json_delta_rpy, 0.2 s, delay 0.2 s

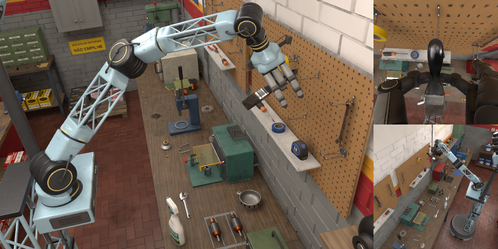R 919 -43 931, 44 8 -90, 2 -100 -8, 14, tips 0 -21 157, 30 94 176, 0 16 159, -30 95 176. Camera 439 -1030 1476, 11 83 -54, 98 -20 -10

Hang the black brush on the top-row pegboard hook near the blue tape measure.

{"arm": {"position": {"x": 2.3, "y": 0.2, "z": -4.3}, "rotation": {"roll": 0.0, "pitch": 1.9, "yaw": -0.1}, "grip": 0.00}}
